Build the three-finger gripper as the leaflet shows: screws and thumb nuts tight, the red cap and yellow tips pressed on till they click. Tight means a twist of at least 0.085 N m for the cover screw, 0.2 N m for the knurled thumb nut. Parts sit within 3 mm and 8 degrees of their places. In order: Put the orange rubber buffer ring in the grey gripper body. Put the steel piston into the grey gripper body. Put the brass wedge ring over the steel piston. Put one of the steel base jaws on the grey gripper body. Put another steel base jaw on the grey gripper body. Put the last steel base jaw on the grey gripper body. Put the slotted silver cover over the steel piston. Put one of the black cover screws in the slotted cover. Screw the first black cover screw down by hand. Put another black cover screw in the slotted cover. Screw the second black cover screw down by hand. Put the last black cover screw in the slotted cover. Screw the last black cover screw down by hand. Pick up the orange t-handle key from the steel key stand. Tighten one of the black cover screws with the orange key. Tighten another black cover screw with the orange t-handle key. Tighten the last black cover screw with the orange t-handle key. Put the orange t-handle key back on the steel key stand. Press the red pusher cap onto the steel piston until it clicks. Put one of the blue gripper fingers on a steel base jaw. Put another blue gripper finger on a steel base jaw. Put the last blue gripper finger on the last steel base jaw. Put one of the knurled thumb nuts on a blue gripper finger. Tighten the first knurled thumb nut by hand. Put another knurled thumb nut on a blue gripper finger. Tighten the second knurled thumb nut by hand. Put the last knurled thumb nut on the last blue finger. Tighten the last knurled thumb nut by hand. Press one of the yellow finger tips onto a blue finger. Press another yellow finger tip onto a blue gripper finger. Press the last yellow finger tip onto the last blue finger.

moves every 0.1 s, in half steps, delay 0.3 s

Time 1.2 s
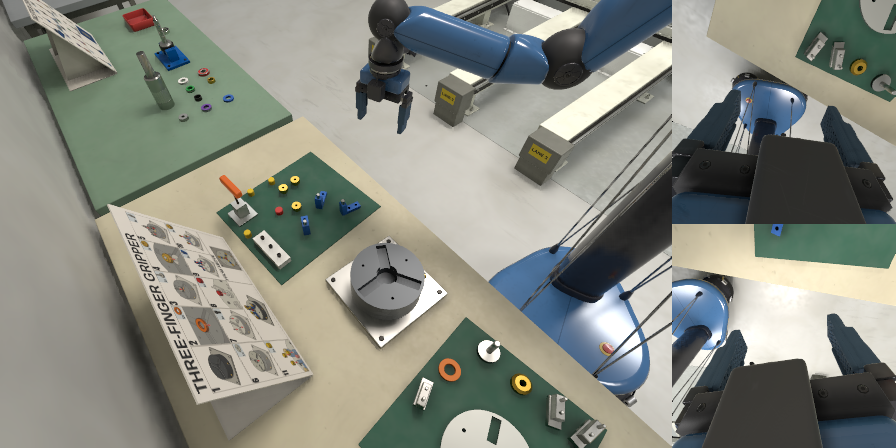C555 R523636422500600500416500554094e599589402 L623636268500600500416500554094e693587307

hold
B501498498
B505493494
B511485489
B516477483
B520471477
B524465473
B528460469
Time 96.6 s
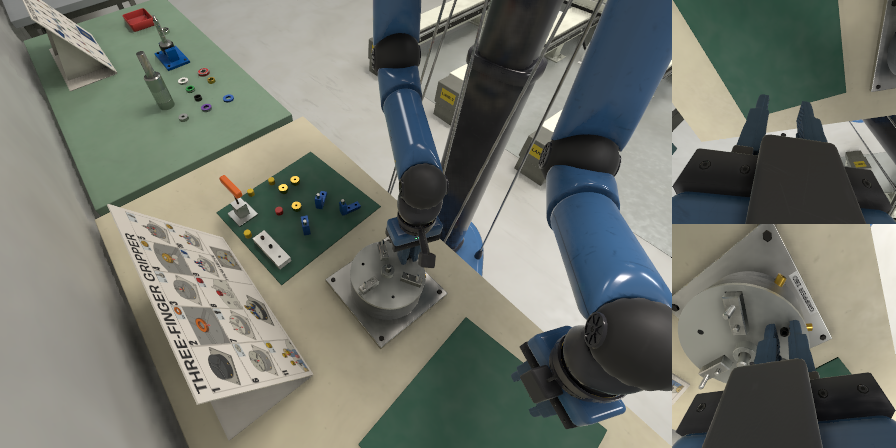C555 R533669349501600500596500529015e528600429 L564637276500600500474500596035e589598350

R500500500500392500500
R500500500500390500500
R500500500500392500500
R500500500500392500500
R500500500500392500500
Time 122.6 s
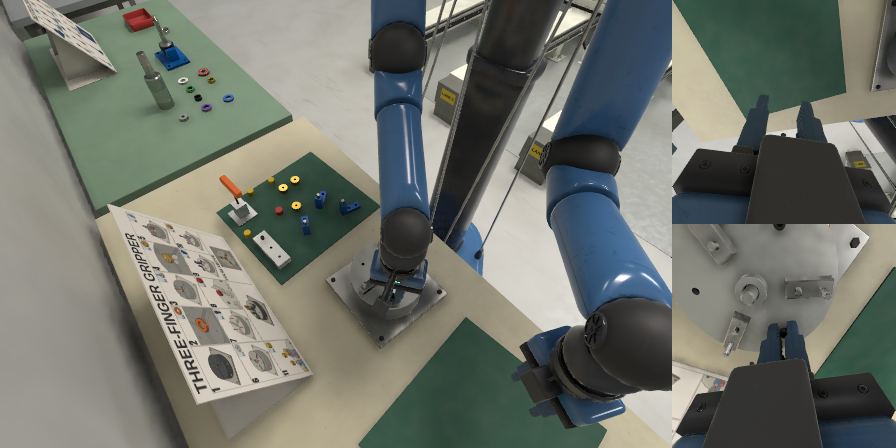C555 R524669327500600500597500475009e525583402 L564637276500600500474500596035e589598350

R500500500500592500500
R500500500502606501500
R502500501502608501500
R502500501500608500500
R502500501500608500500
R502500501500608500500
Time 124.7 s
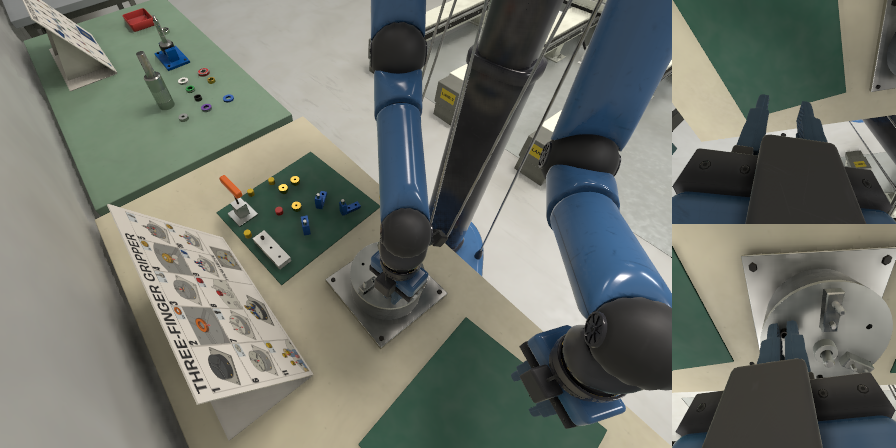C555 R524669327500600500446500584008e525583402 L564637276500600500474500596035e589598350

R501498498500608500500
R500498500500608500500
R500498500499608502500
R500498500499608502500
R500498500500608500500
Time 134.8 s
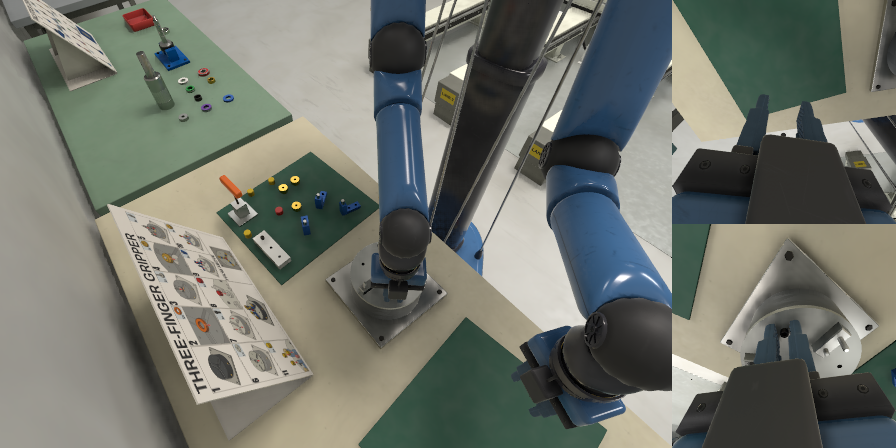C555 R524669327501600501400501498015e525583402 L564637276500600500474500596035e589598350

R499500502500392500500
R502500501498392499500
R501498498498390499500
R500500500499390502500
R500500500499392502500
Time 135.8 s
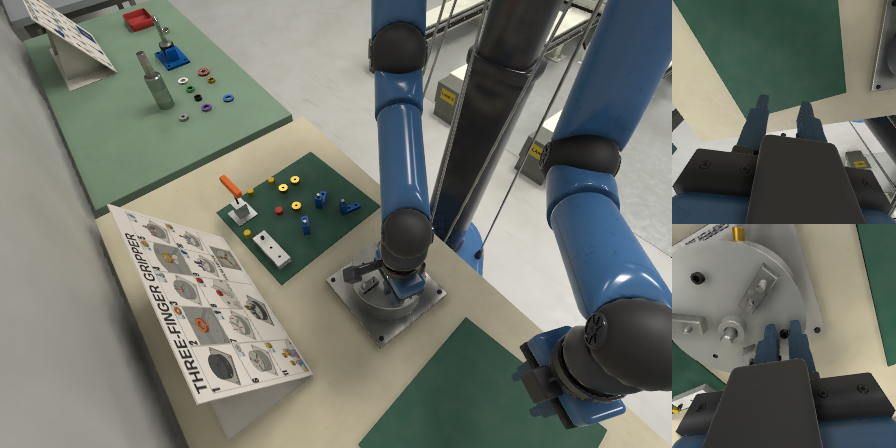C555 R524669327500600500551500414015e525583402 L564637276500600500474500596035e589598350

R500498500498438499500
hold
R499500502500498500500
R500500500500500500493
R500500500
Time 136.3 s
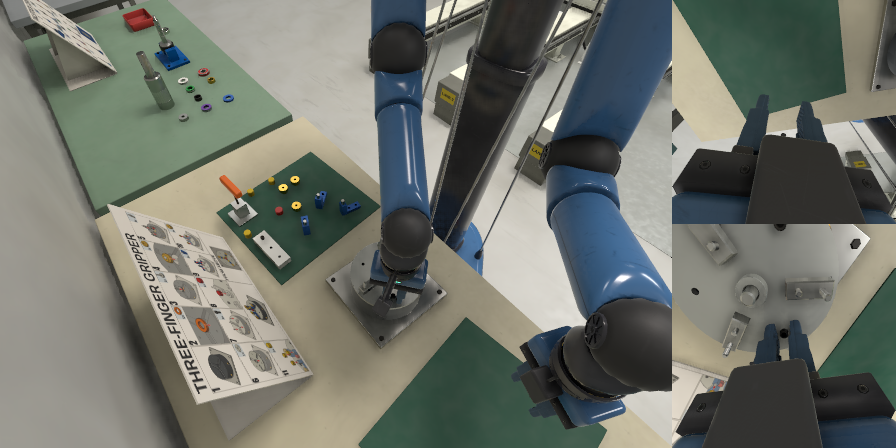C555 R524669327500600500597500476015e525583402 L564637276500600500474500596035e589598350

hold
hold
R500500500500508500500
R500500500500546500497
R500500500500588500500
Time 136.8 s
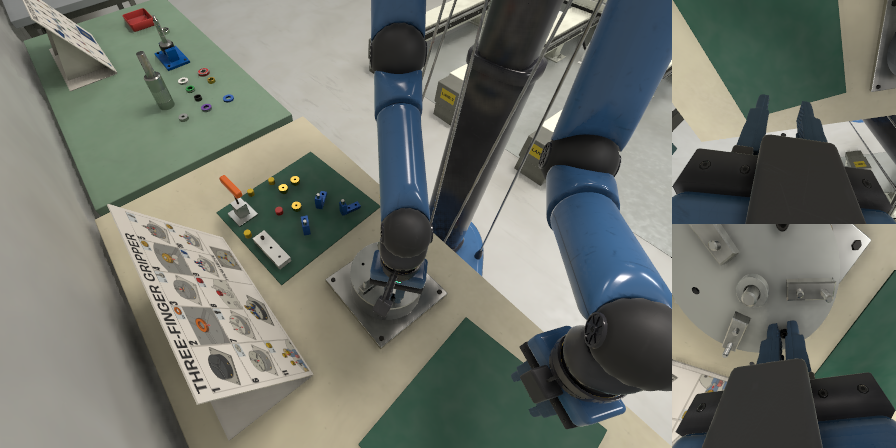C555 R524669327500600500597500477009e525583403 L564637276500600500474500596035e589598350

R500500500502606501500
R500500500502608501500
R499500502500608500500
R499500502500608500500
R499500502502608501500
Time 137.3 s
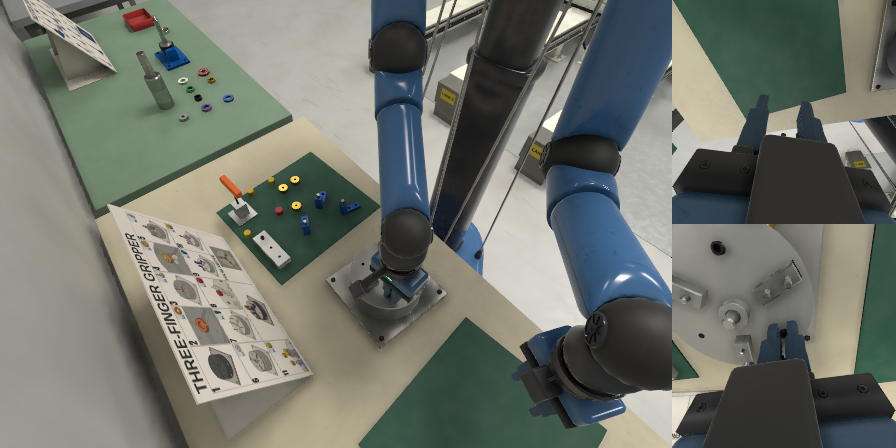C555 R524669327500600501562501422009e525583402 L564637276500600500474500596035e589598350

R499500502502608501500
R499500502500608500500
R499500502500608500500
R501500503502608501500
R501500503502608501500
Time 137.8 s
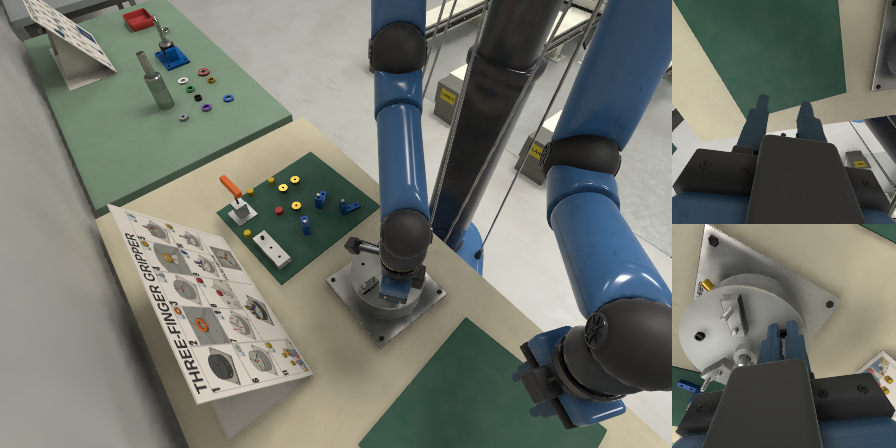C555 R524669327501600500464501407009e525583402 L564637276500600500474500596035e589598350

R501500503500610500500
R501500503501608498500
R501500503503608499500
R501500503502608501500
R501500503500608500500
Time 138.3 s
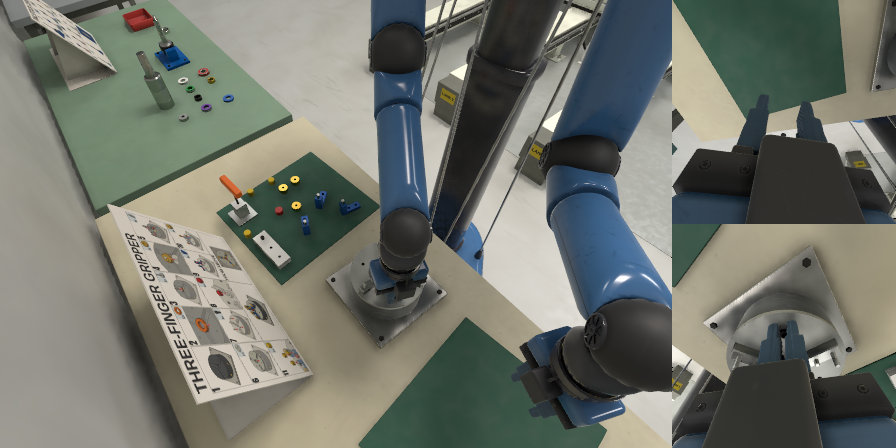C555 R524669327501600500401500484009e525583403 L564637276500600500474500596035e589598350

R501500503500608500500
R501500503503608499500
R502500501501608498500
R502500501500608500500
R502500501500608500500
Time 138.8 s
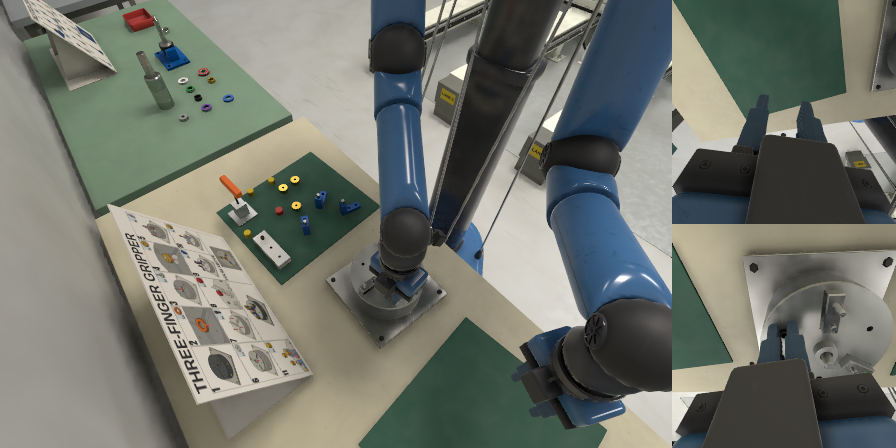C555 R524670327500600500436501577009e525584403 L564637276500600500474500596035e589598350

R502500501500610500500
R502500501503610499500
R500500500501608498500
R499500502500608500500
R499500502500608500500
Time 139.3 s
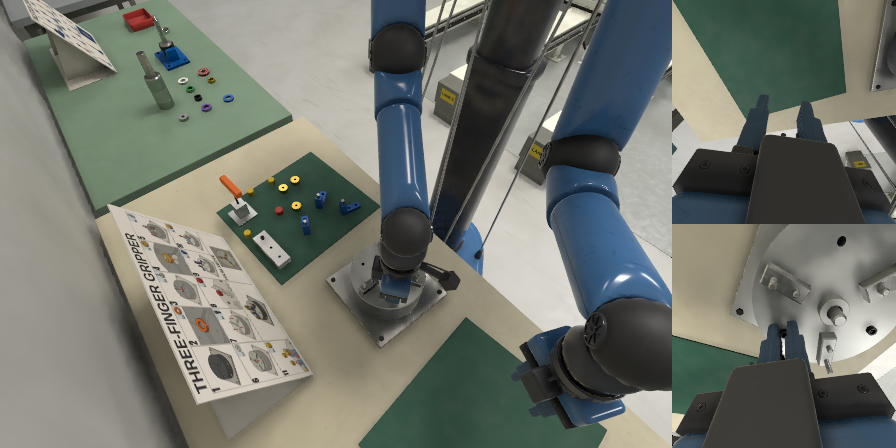C555 R524670327500600499535501594009e525584403 L564637276500600500474500596035e589598350

R502500501502600501500
R502498501502562501500
R502498501500522500500
hold
hold
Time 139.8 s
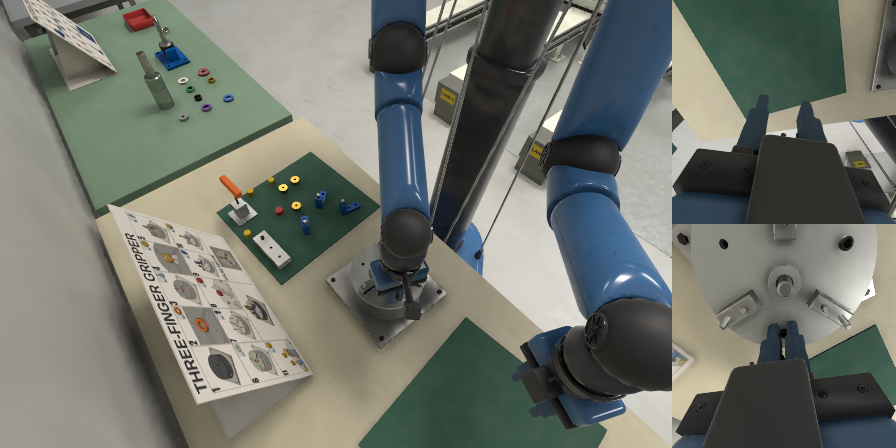C555 R524670327500600500598500522009e525583402 L564637276500600500474500596035e589598350

hold
hold
R500498500500500500506
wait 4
R499500502
R499500502500474500500
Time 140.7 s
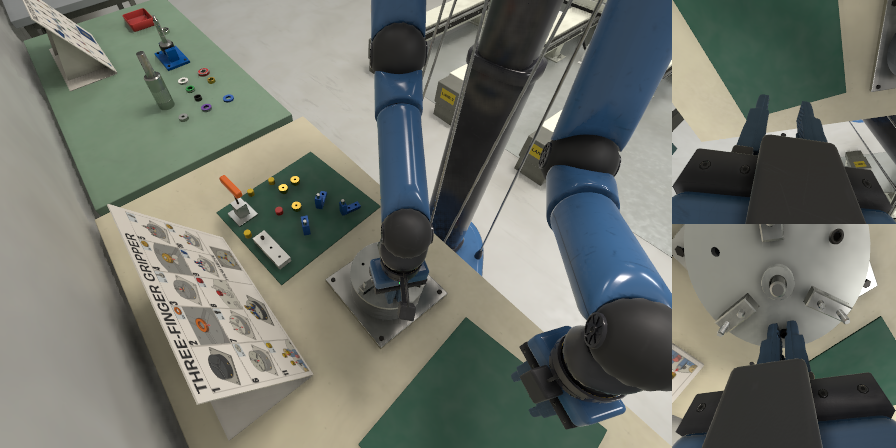C555 R524670327500600500598500520015e525583402 L564637276500600500474500596035e589598350

R500500500500430500500
R502500501500402500500
R502500501498394499500
R500500500498392499500
R500500500500390500500
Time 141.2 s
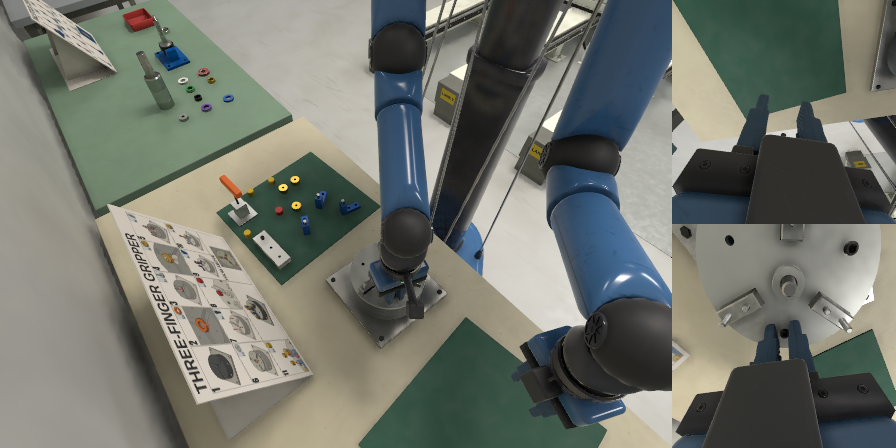C555 R524670327500600500585500553015e525583402 L564637276500600500474500596035e589598350

R500498500500390500500
R500498500500392500500
R499500502500392500500
R500500500500392500500
R499500502500392500500
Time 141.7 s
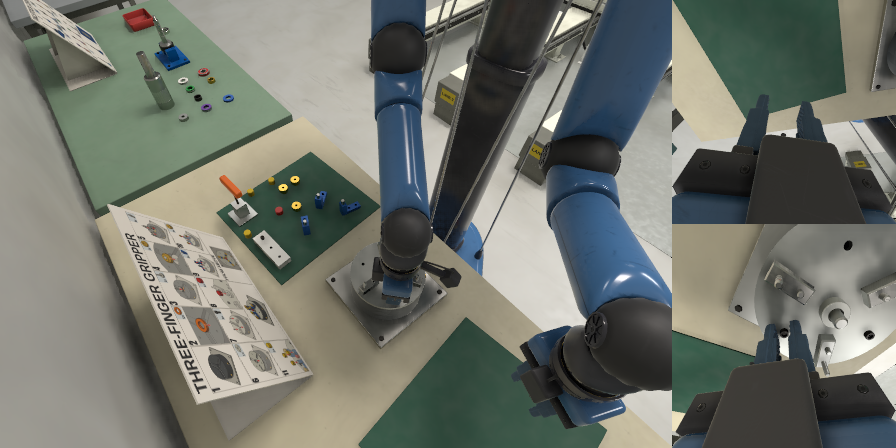C555 R524670327500600500508500600015e525583403 L564637276500600500474500596035e589598350

R500498500498392499500
R500500500500392500500
R500500500500392500500
R502498501500390500500
R499498502500390500500
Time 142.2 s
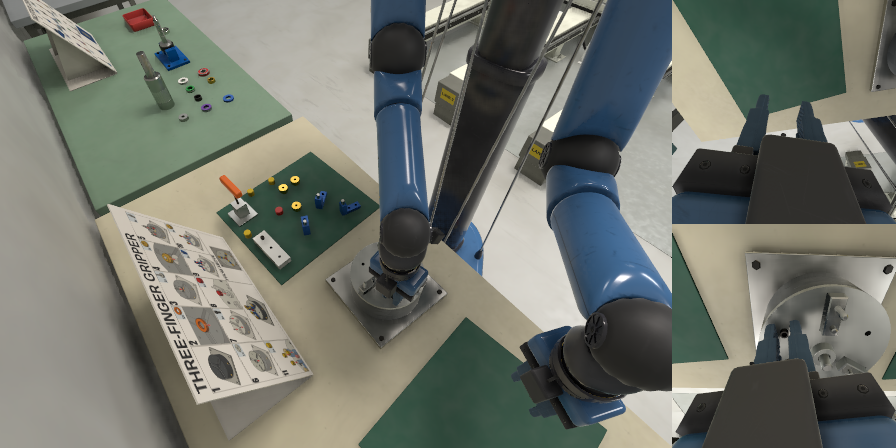C555 R524670327501600500413501548015e525583402 L564637276500600500474500596035e589598350

R499500502500392500500
R500500500498392499500
R500498500498392499500
R500500500500392500500
R500500500500392500500
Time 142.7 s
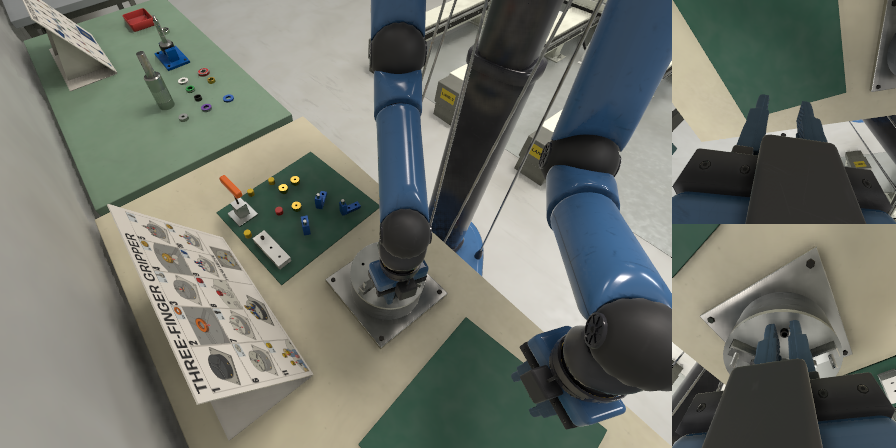C555 R524670327501600501414501448015e525583402 L564637276500600500474500596035e589598350

R500498500498392499500
R500500500498392499500
R499500502499392502500
R500498500499392502500
R502498501500392500500
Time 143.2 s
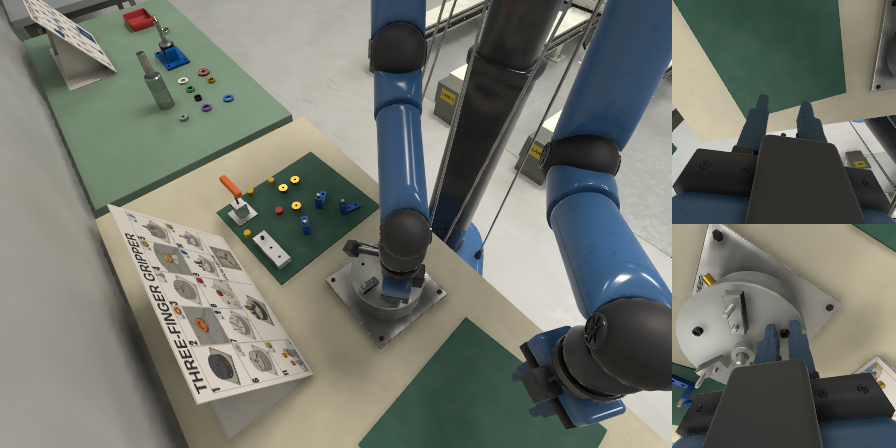C555 R524669327501600501491501400015e525583402 L564637276500600500474500596035e589598350

R502500501500392500500
R500500500498390499500
R500500500498416499500
R499500502500462500500
hold
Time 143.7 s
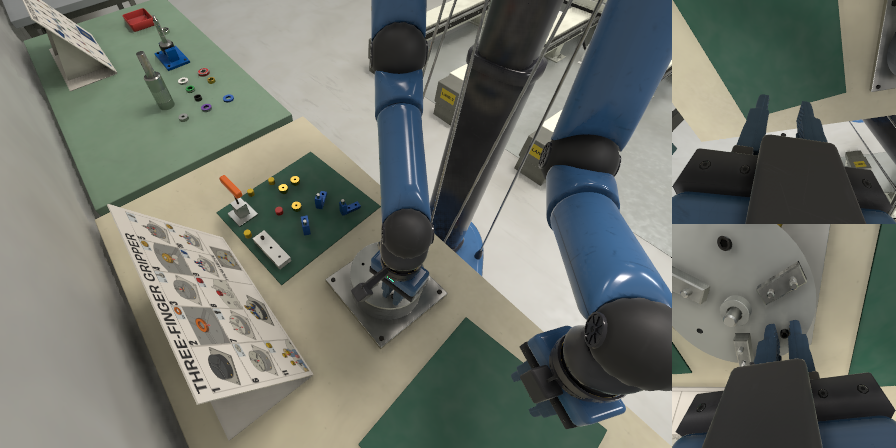C555 R524669327500600501581501442015e525583402 L564637276500600500474500596035e589598350

hold
R500500500500500500493
hold
R500500500
hold
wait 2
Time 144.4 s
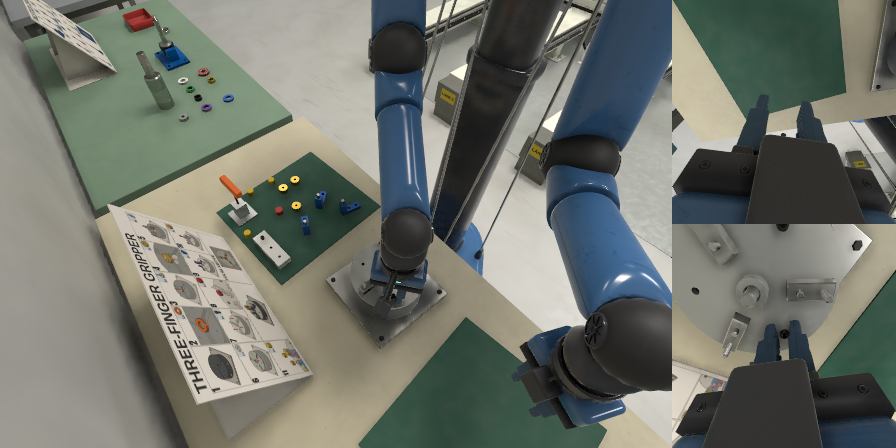C555 R524670327500600500597500477015e525583402 L564637276500600500474500596035e589598350

R500500500500526500500
R500500500500570500497
R500500500500598500500
R500500500500606500500
R500500500500608500500
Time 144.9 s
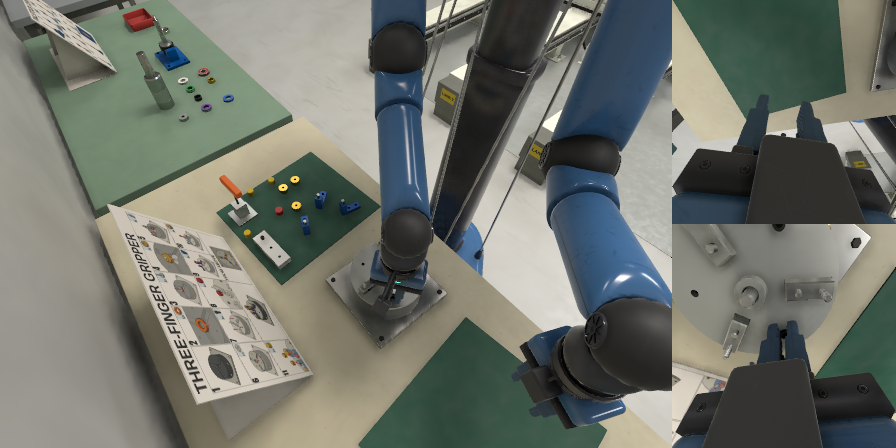C555 R524670327500600500595500469009e525583402 L564637276500600500474500596035e589598350

R500500500500608500500
R499500502501610498500
R499500502501610498500
R499500502502608501500
R499500502502608501500
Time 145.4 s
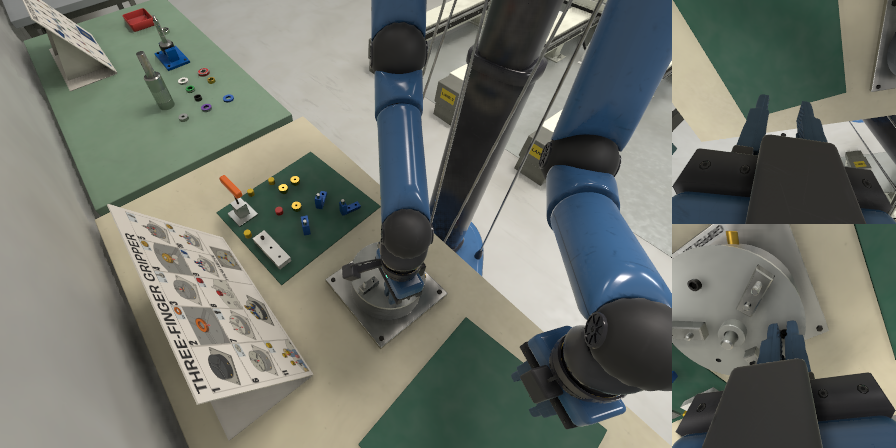C555 R524670327500600500526500403009e525583402 L564637276500600500474500596035e589598350

R499500502502608501500
R499500502502608501500
R501500503502608501500
R501500503500608500500
R501500503500608500500
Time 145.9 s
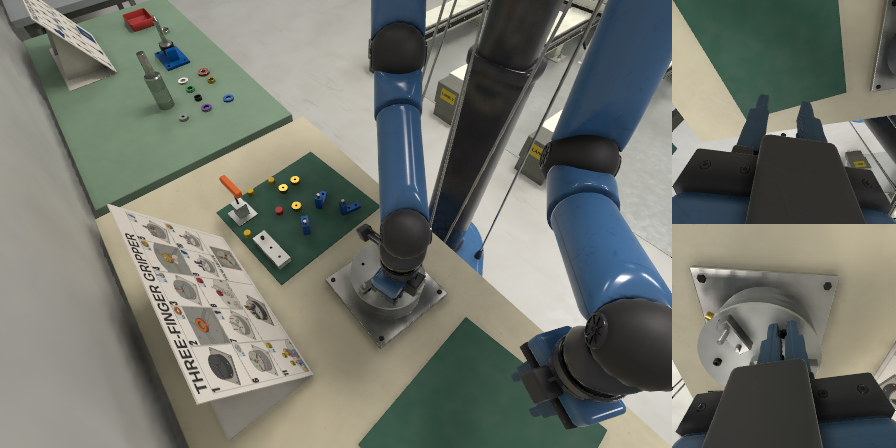C555 R524670327501600500429501429009e525583402 L564637276500600500474500596035e589598350

R501498503501608498500
R501498503501610498500
R501498503502610501500
R501498503502608501500
R501498503501608498500
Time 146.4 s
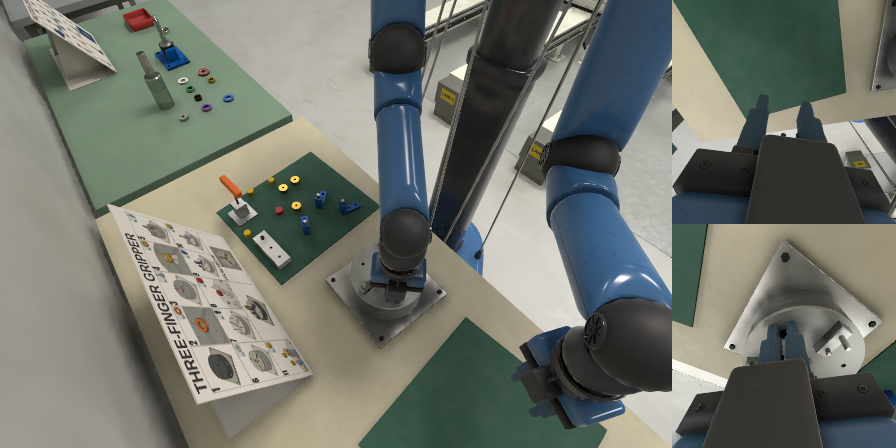C555 R524670327501600500403501525009e525583403 L564637276500600500474500596035e589598350

R501498503501608498500
R502498501502608501500
R502498501502608501500
R502498501500608500500
R502498501500608500500
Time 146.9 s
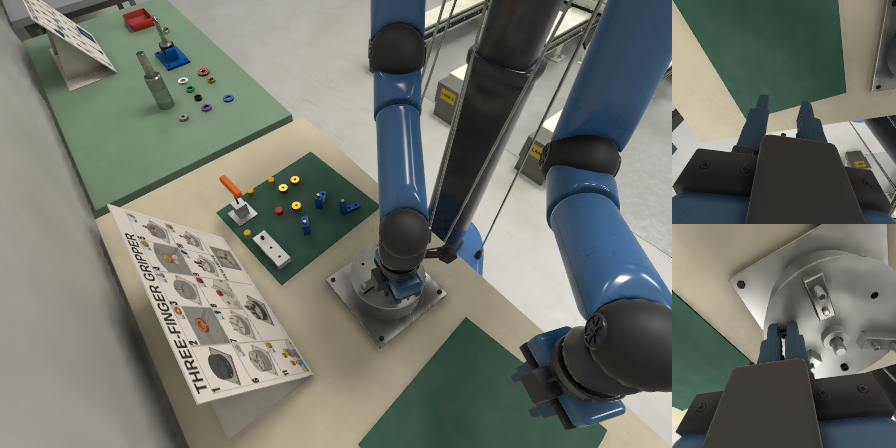C555 R524670327501600499473501596009e525584403 L564637276500600500474500596035e589598350

R502498501500608500500
R502498501500608500500
R502498501500608500500
R500498500500584500500
R500498500500540500500
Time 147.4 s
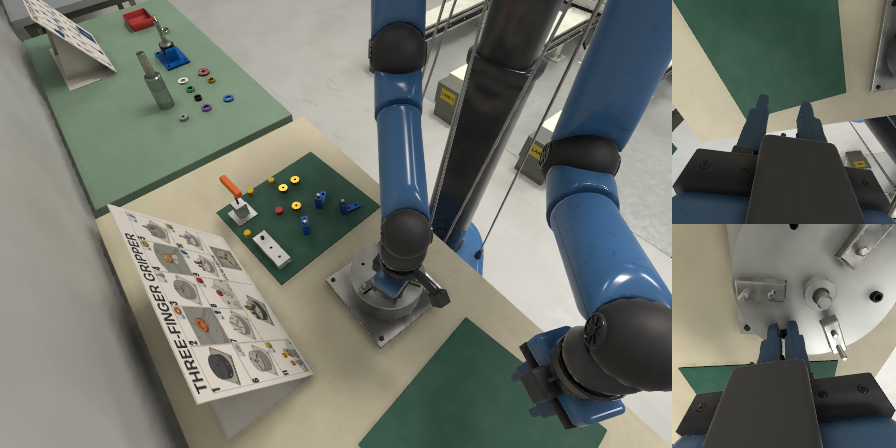C555 R524670327500600500577500564009e525583402 L564637276500600500474500596035e589598350

hold
hold
hold
hold
hold
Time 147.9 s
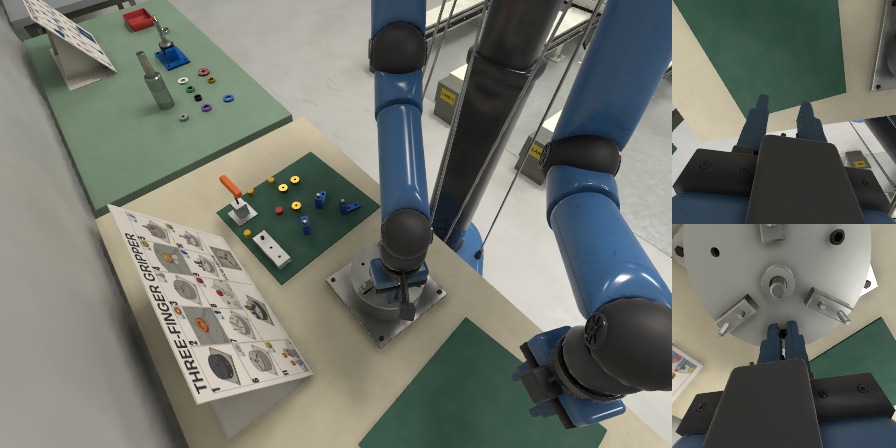C555 R524670327500600500598500521009e525583402 L564637276500600500474500596035e589598350

R500496500
hold
hold
R500496500500500500507
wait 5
R501500503500478500500
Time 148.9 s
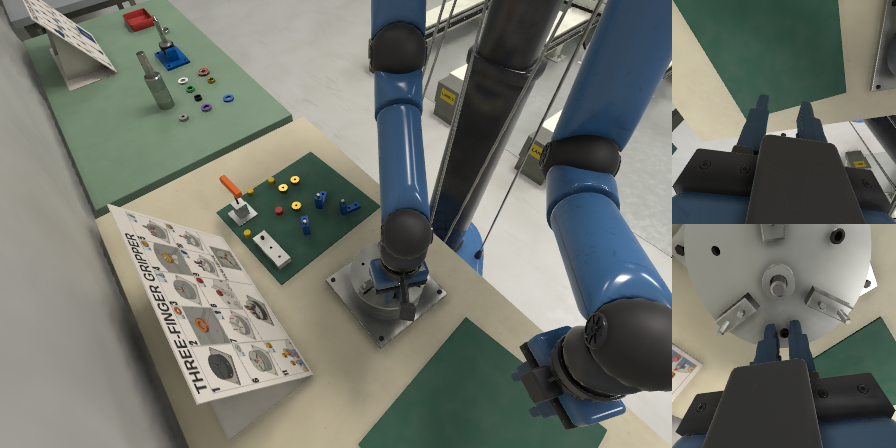C555 R524669327500600500598500521016e525583402 L564637276500600500474500596035e589598350

R502500501500436500500
R500500500500406500500
R500500500498398499500
R499500502498398499500
R499500502500398500500
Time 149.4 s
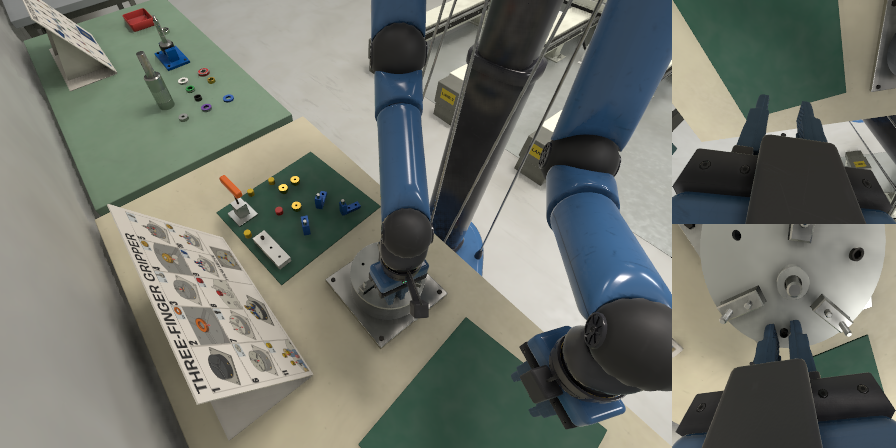C555 R524669327500600500586500551016e525583402 L564637276500600500474500596035e589598350

R500498500500398500500
R501498498500398500500
R500500500500398500500
R500500500500398500500
R501500503500398500500
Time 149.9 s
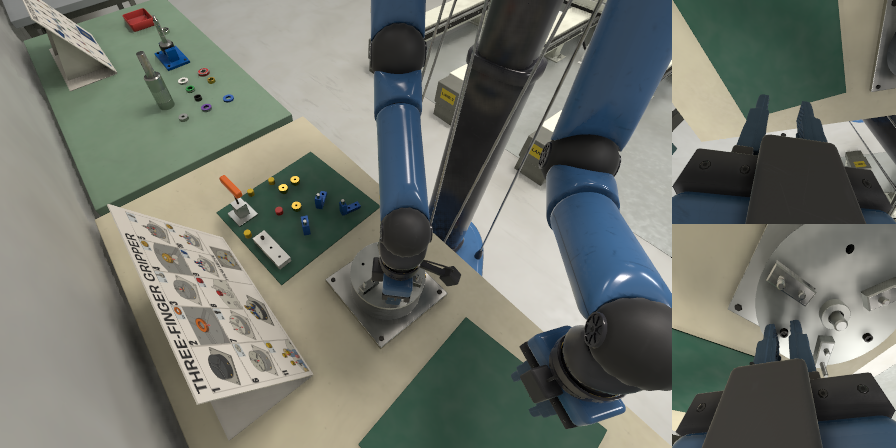C555 R524669327500600500505500600016e525584403 L564637276500600500474500596035e589598350

R502498501500398500500
R500500500500396500500
R500500500498398499500
R499500502498398499500
R499498502500398500500
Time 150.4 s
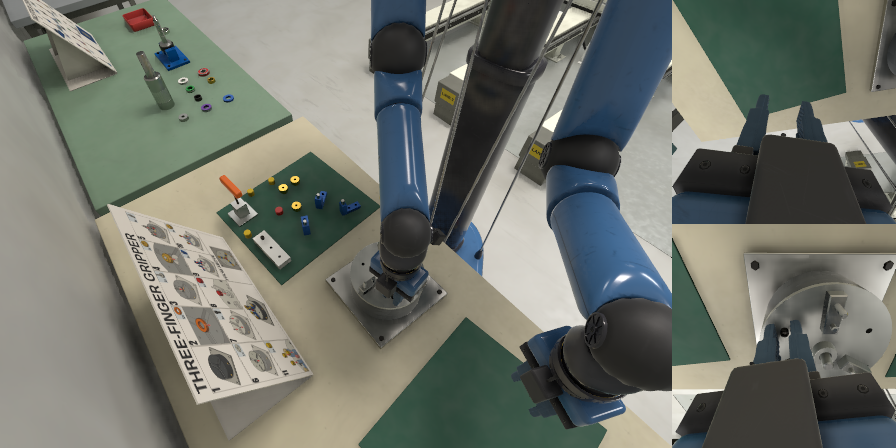C555 R524669327501600500420500560016e525583402 L564637276500600500474500596035e589598350

R500498500500398500500
R500500500500398500500
R499486502500420500500
R497460503500462500500
R478448513500484500500
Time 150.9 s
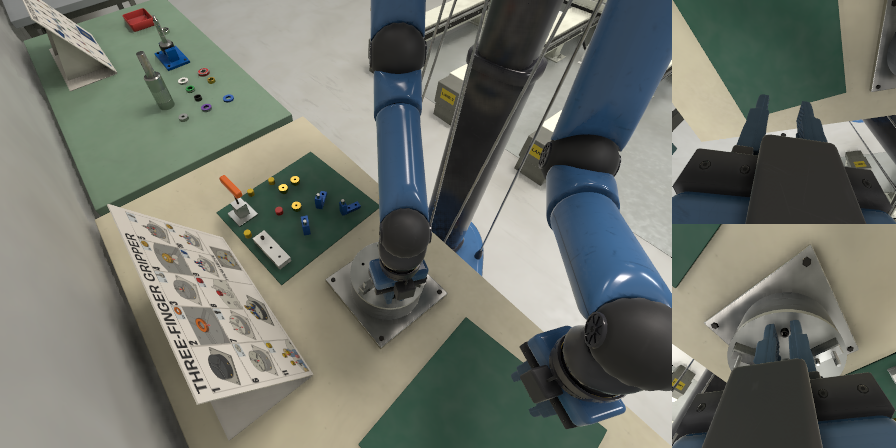C555 R524670327501600500406501466016e525583402 L564637276500600500474500596035e589598350

R451448529500480500500
R429466545500472500512
R413494552500468500500
R406514555500464500500
R408518556500464500500
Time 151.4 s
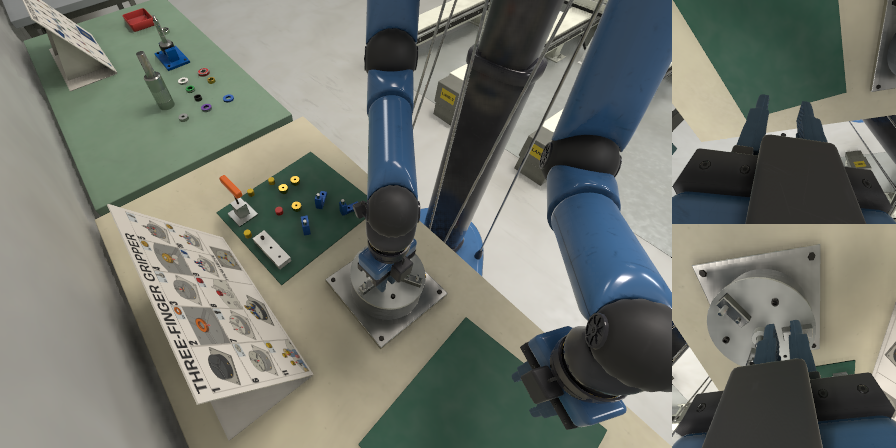C555 R517659332501600500425501434016e523589409 L564637276500600500474500596035e589598350

R408518556499464502500
R408516556499462502500
R410516555499462502500
R410516555500462500500
R408516556502464501500
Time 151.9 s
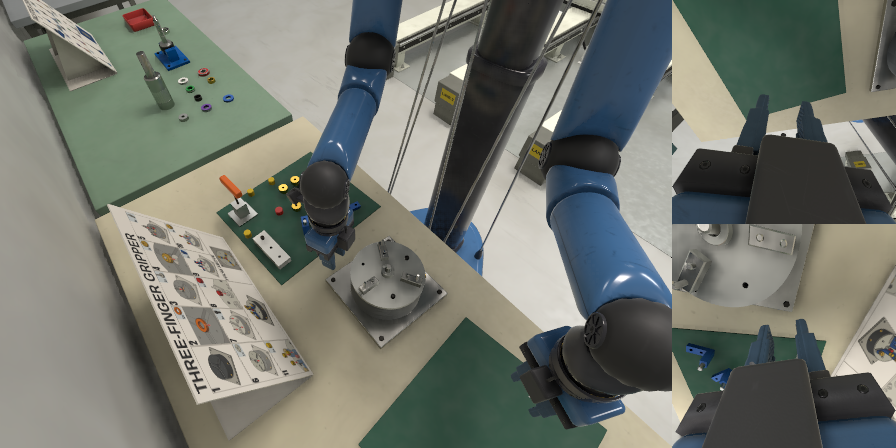C555 R491662347501600500452500413028e515596422 L564637276500600500474500596035e589598350

R408516556501464503500
R408516556499462502500
R408516554500462500500
R419522549500466500500
R435530540499472502500
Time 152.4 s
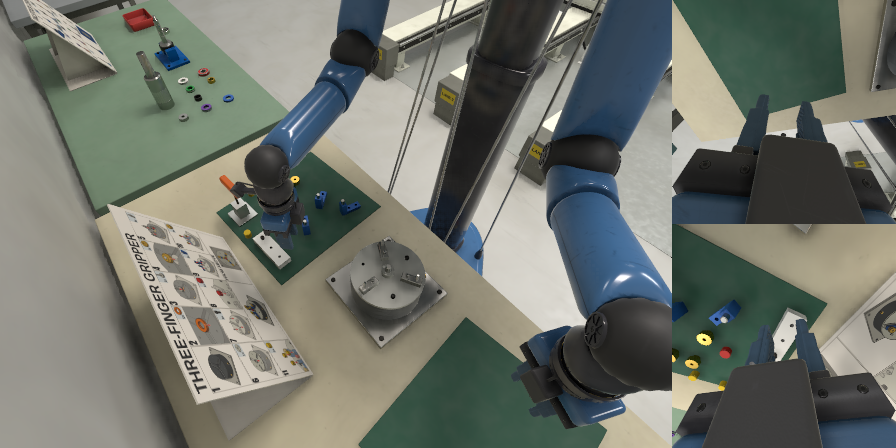C555 R463667364501600500489500401028e506598431 L564637276500600500474500596035e589598350

R456534527499482502500
R479530512
R497522503
R500512500
R500506500
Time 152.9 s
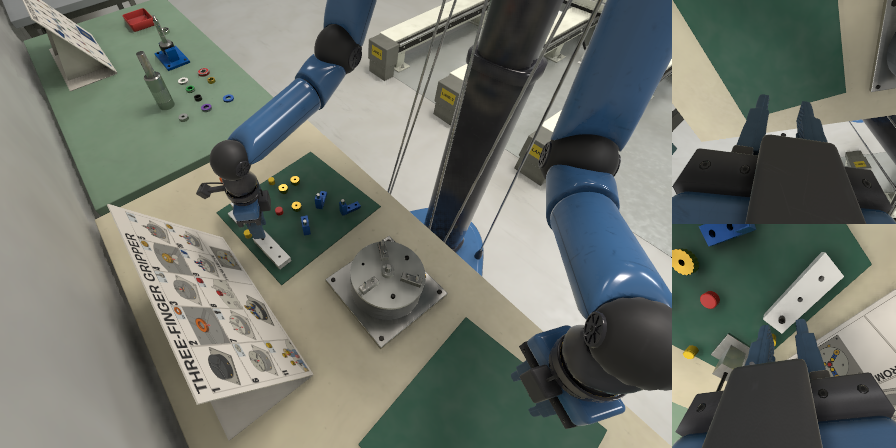C555 R448674373501600500511500401028e499596432 L564637276500600500474500596035e589598350

R500502500
R500500500500498500500
hold
R500500500500500500500
hold
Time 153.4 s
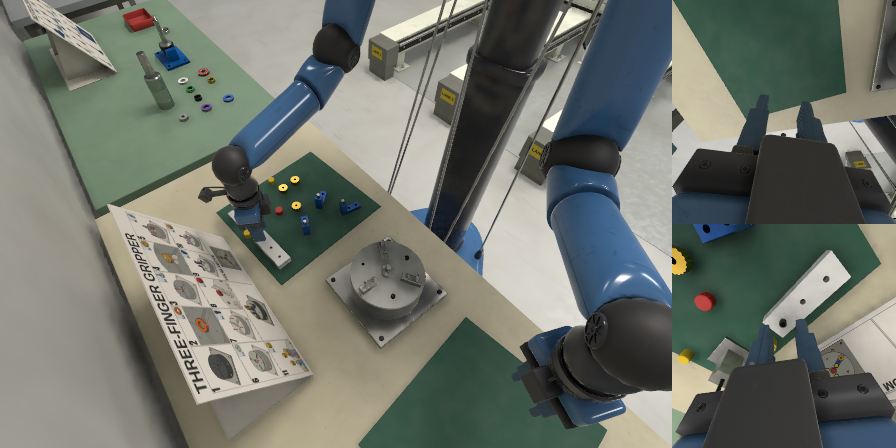C555 R448677373501600500511500401028e498595431 L564637276500600500474500596035e589598350

hold
R501516503
R503530503499502502500
R501526503
R500514500
R500506500
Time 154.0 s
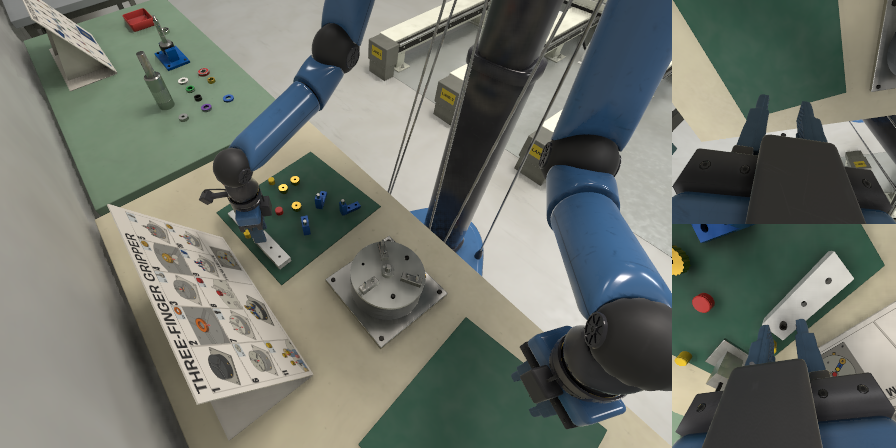C555 R448681374500600500511500401028e498595430 L564637276500600500474500596035e589598350

R500504500
hold
hold
R502500501500500500480
hold
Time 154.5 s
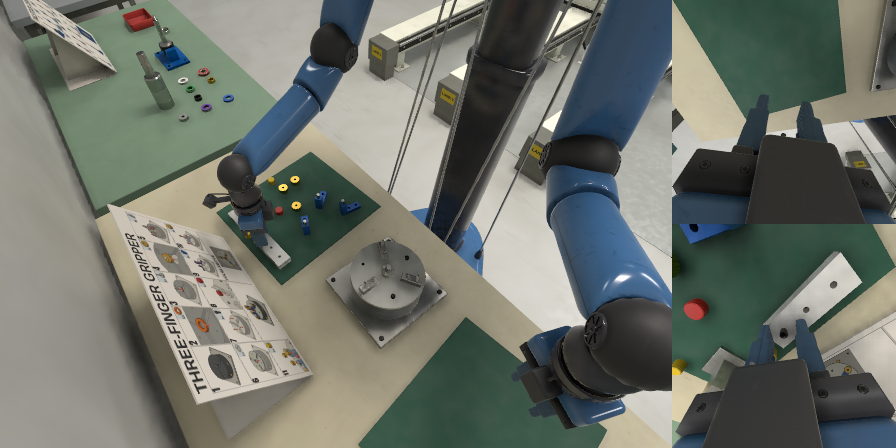C555 R448683374500600500510500401028e497595429 L564637276500600500474500596035e589598350

hold
hold
hold
hold
hold
R499498502500500500497
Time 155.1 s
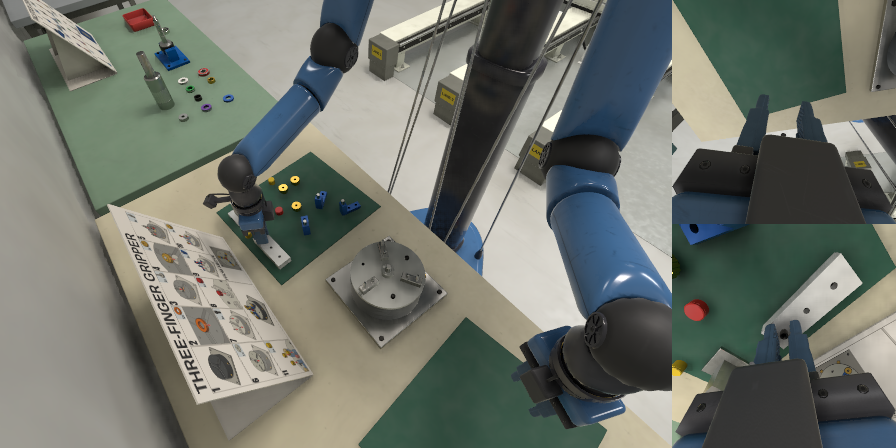C555 R448683374500600500510500401009e497595429 L564637276500600500474500596035e589598350

hold
R500500500
hold
R500496500
R500482500
R502468501
R507458498500496500500
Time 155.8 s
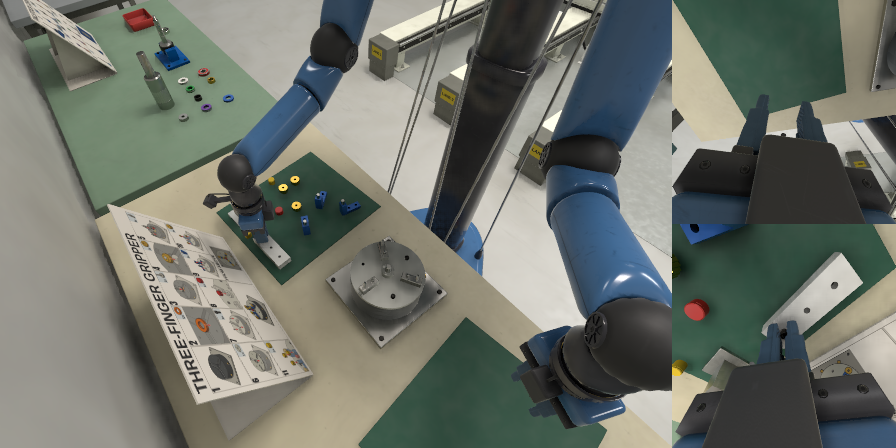C555 R448683374500600500510500401009e497595430 L564637276500600500474500596035e589598350

R517452493500490500500
R540460483500480500500
R559472472500470500500
R568480469501466498500
R571480468501464498500
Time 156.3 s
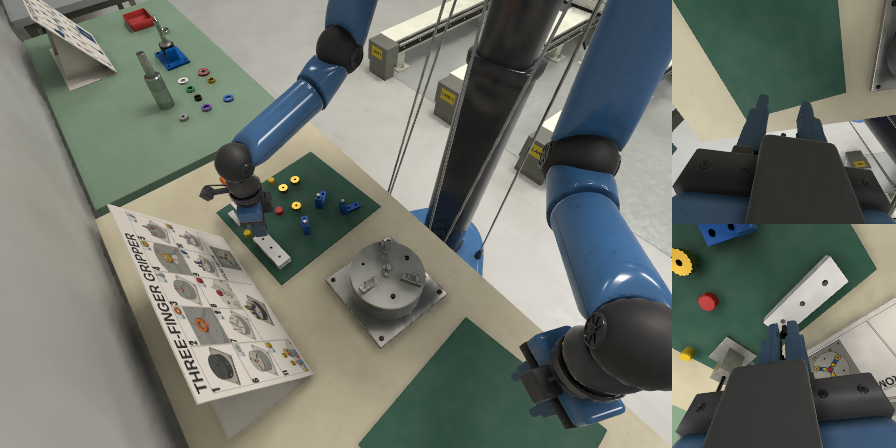C555 R450674373500600500514500401009e500597432 L564637276500600500474500596035e589598350

R572480471500464500500
R572478471500464500500
R573478469501464498500
R571480468499466497500
R571480468498466499500
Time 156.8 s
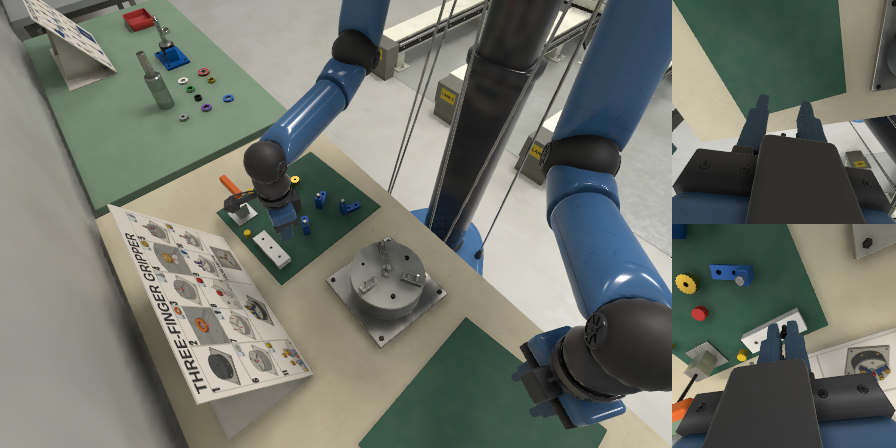C555 R468668365500600500544500410009e509599433 L564637276500600500474500596035e589598350

R570480470500464500500
R570480470500464500500
R571480468501464498500
R571478468501464498500
R568482471500466500500
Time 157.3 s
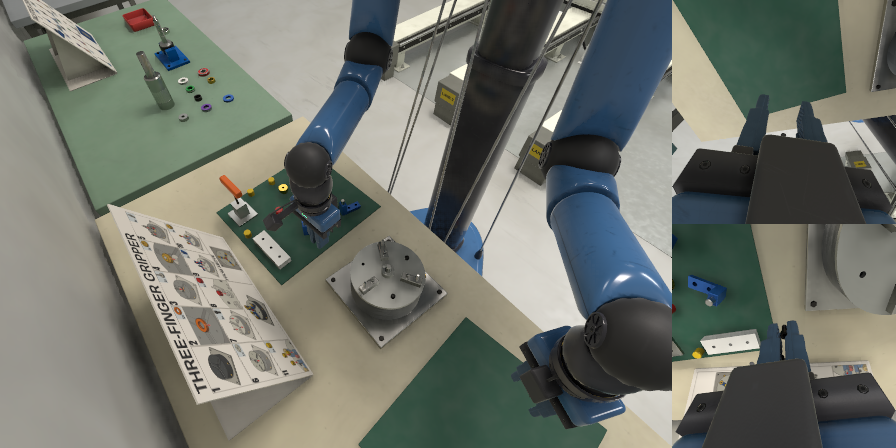C555 R490661355500600500575500433009e516600431 L564637276500600500474500596035e589598350

R557498476498472499500
R542516483499480497500
R522524491501490498500
R506522496500496500500
R500514500
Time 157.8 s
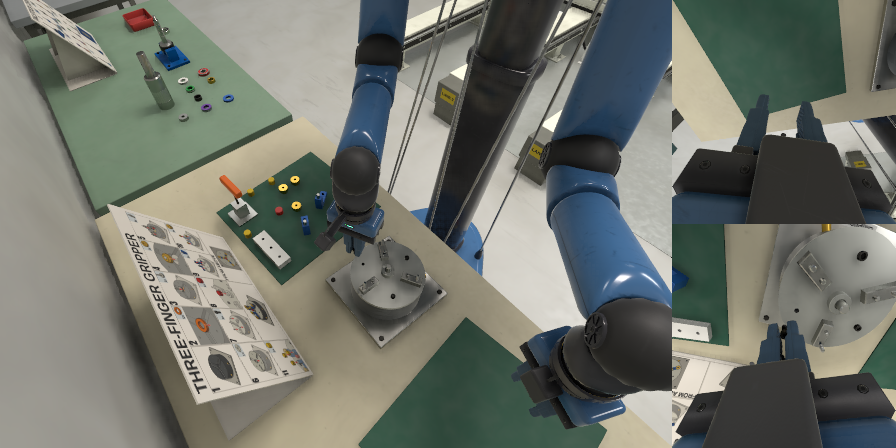C555 R507659348500600500591500459009e521598426 L564637276500600500474500596035e589598350

R500506500
R500502500
hold
R500500500
hold
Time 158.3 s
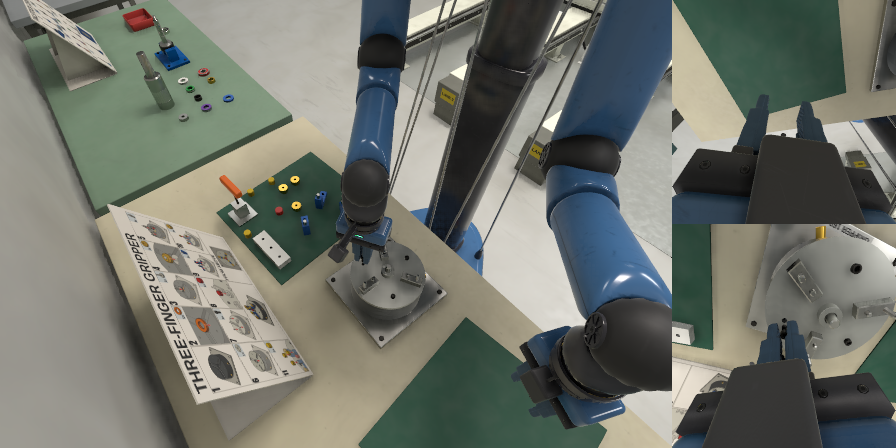C555 R509663347500600500593500462009e521598426 L564637276500600500474500596035e589598350

hold
R499508502
R501518503
R502516501
R500510500
R500508500
R500510500
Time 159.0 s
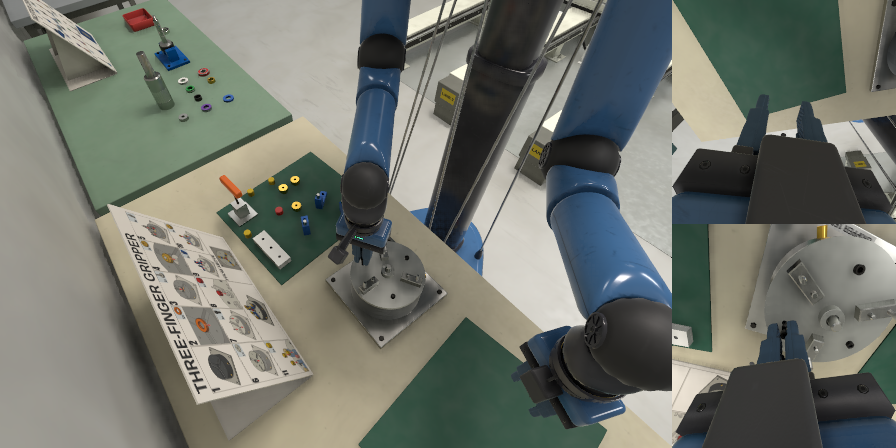C555 R509665347500600500593500462009e521598426 L564637276500600500474500596035e589598350

R500512500
R500510500
R500506500
hold
hold
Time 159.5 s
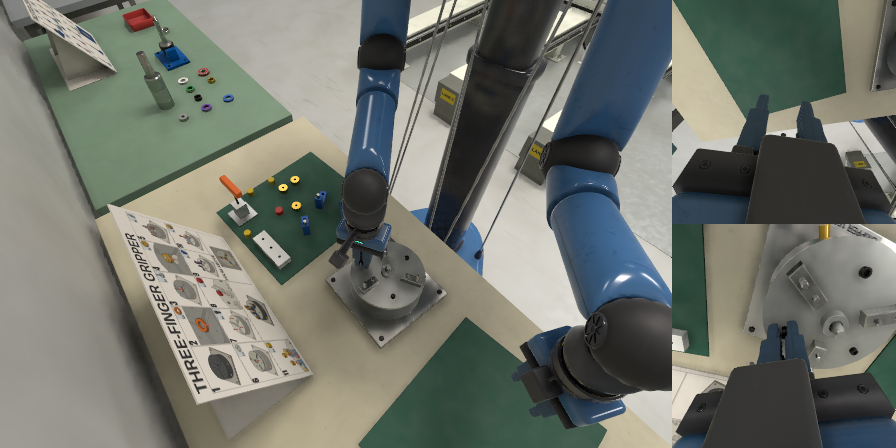C555 R509668347500600500593500462009e521598425 L564637276500600500474500596035e589598350

R500500500500546500500
R500500500500592500500
R500500500500608500500
R500500500500608500500
R500500500500608500500
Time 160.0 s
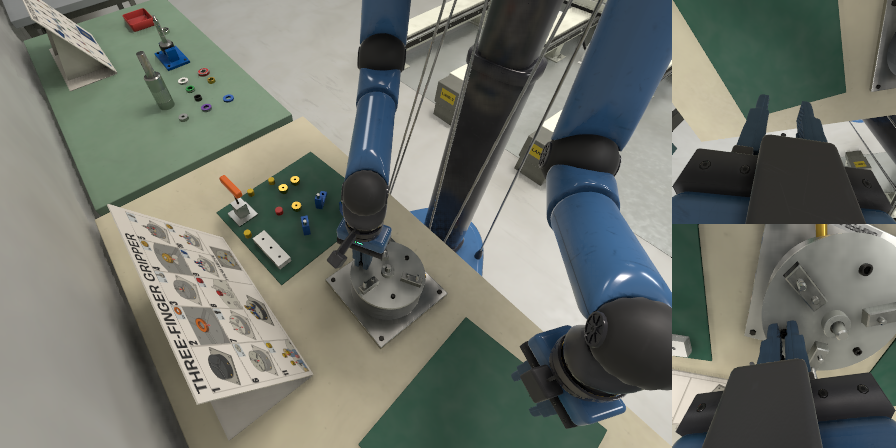C555 R509669347500600500586500449009e521598425 L564637276500600500474500596035e589598350

R500500500500608500500
R500500500500608500500
R499500502500608500500
R499500502500608500500
R499500502503608499500
